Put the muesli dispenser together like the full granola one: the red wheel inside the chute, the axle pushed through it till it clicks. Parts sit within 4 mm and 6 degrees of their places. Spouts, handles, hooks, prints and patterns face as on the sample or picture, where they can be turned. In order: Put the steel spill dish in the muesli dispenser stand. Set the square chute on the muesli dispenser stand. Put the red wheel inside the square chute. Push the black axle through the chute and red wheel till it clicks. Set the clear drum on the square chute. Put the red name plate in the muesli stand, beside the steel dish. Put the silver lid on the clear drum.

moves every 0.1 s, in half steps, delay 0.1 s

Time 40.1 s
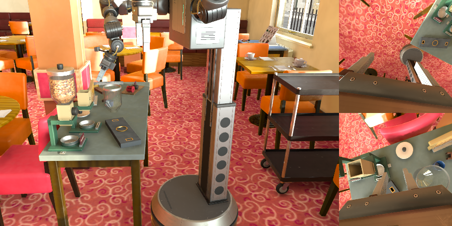C522 R405611645452588494502507600033e415518696 L479542495500600500473500596110e540454498

R531520617491508496500e518512634
R531520615491508496500
R531518615493508496500
R529520614491508496500
R529520614491508496500
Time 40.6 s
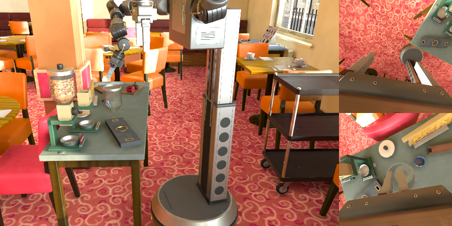C522 R412616673455589491508515599014e421522730 L479542495500600500473500596110e540454498

R530522612491508494500
R532522611491508494500
R532522613491508496500
R532522613491508496500e625488609
R532522611491508496500e620480589
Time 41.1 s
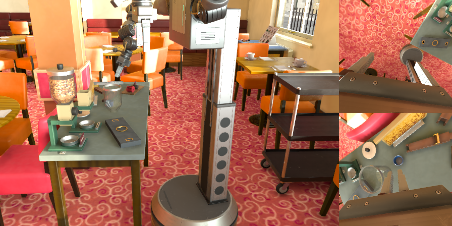C522 R420622702459590487517522596014e447527768 L479542495500600500473500596110e540454498

R532524611491508496500
R530524611491508496500
R530526611491508494500
R532526611489508493500
R532528611489510493500
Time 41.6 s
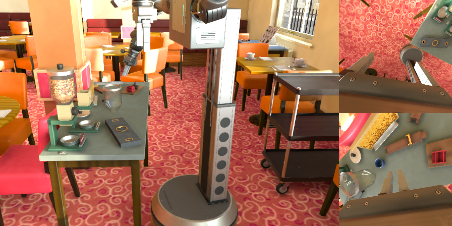C522 R427627729462591483525528593014e474522785 L479542495500600500473500596110e540454498

R532530611491510494500
R529534608491508494500
R525540601493506494500
R519546589497506497500
R508546558
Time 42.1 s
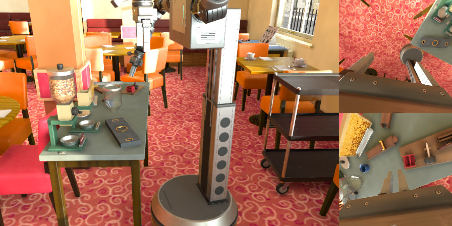C522 R435636757466591478533534588014e486518789 L479542495500600500473500596110e540454498

R501544531
R496528507500500500500
R498512501
R500502500
hold
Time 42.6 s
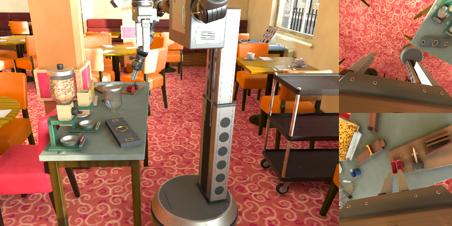C522 R435644765466591478534534587014e481522788 L479542495500600500473500596110e540454498

hold
hold
hold
R497520497498500500500
R494542492498502501500e475536486
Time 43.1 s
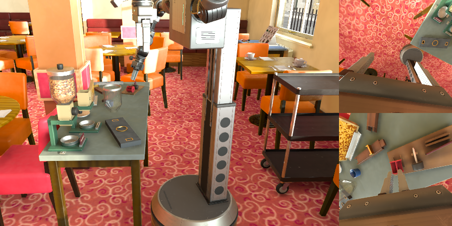C522 R435644765465591478535534587014e481522787 L479542495500600500473500596110e540454498

R486556488498502501500e464550481
R486556488
R482540489
R491526494
R495510497
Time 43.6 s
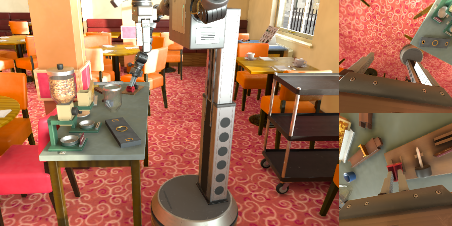C522 R432656763465591477535536587014e473532783 L479542495500600500473500596110e540454498

hold
hold
R500502500498500500500
hold
hold
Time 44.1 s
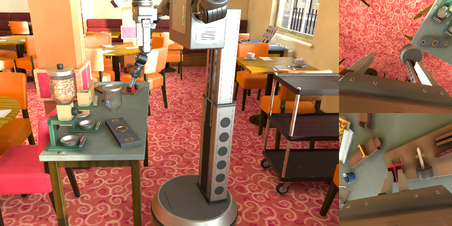C522 R432657762465591476535536586014e472533782 L479542495500600500473500596110e540454498

hold
R500500500500500500497
hold
hold
R498500500500500500497
hold
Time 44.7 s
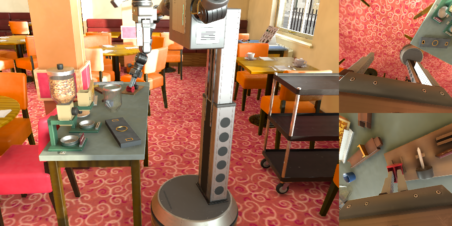C522 R432657762465591476535536586006e472533782 L479542495500600500473500596110e540454498

R500500500502500500497
hold
R500500500500500500500
hold
hold
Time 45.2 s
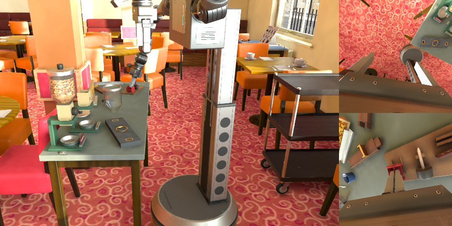C522 R432657762465591477535536586002e472533782 L479542495500600500473500596110e540454498

R500486500500500500507
R499468498
R494448490
R489438477
R480432454502498499500
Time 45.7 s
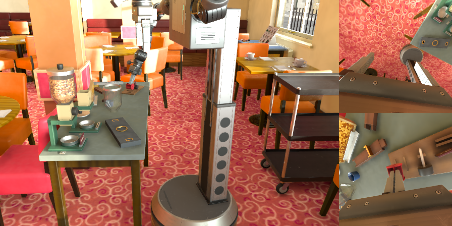C522 R431650761465591477535536586002e475529784 L479542495500600500473500596110e540454498

R470430431502496499500
R463436415505494497500
R460442410507492496500
R459446407508490494500
R459450407508490494500
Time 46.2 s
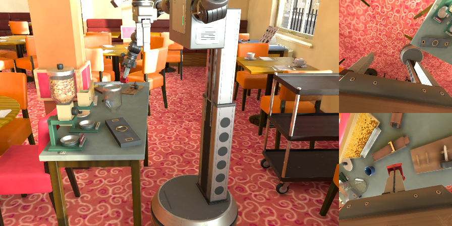C522 R423634743468592479532531590002e476522786 L479542495500600500473500596110e540454498

R460452404508490494500
R460456402507492496500e425508463
R462458402507492496500
R463458400508490494500
R465460399508490494500
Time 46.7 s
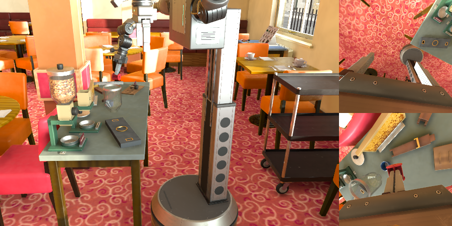C522 R414623719473595483526524594002e461524778 L479542495500600500473500596110e540454498

R465464399508492494500
R468464395508492494500
R468466397508490494500
R468466395508490494500
R471468394508490494500e421480396
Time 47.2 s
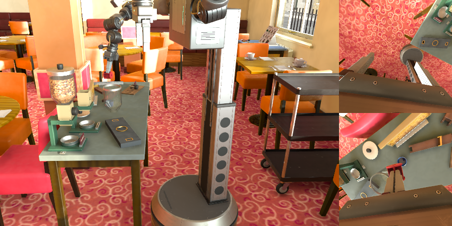C522 R405613693480597487519517597002e438524759 L479542495500600500473500596110e540454499

R471470394506490493500e430476392
R471470394506490493500
R474472395508490494500
R475470391507490496500
R477472391505490495500e462464377
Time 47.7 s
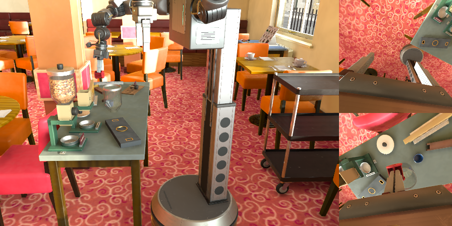C522 R399606666486599492511510599002e421519731 L479542495500600500473500596110e540454498

R477474393505490495500e470460379
R479474392506490493500e479464375
R484478391506490493500e490462372
R487476387506490493500e500460368
R489480388506490493500e511462363
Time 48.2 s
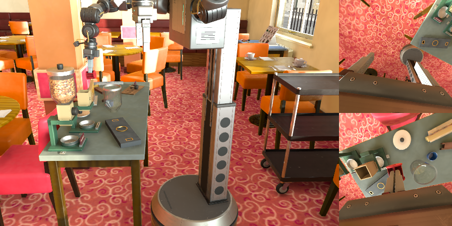C522 R394600639492600496503504600002e415511700 L479543495500600500473500596110e540454498

R491482387506490493500e520478363
R490492390505490495500e530494361
R491502401
R493516418500496498500
R496528450
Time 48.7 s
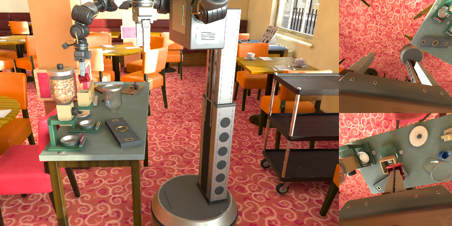C522 R392598612497600500496500600002e421507665 L479543494500600500473500596110e540454498

R498534475
R497524495
R498512500
hold
hold
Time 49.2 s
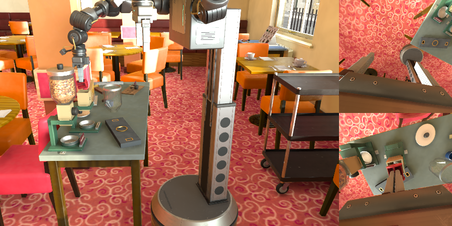C522 R391604607498600500495500600002e425513655 L479542495500600500473500596110e540454499

hold
R500506500
R500512502
R500516502
R498516501
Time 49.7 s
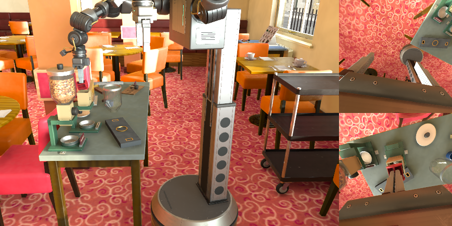C522 R391605607498600500495500600002e425514655 L479542495500600500473500596110e540454498

R498514500500500502500
R498508500501500506500
R500506500500500510500
R502508500501500513500
R503512503500502516500
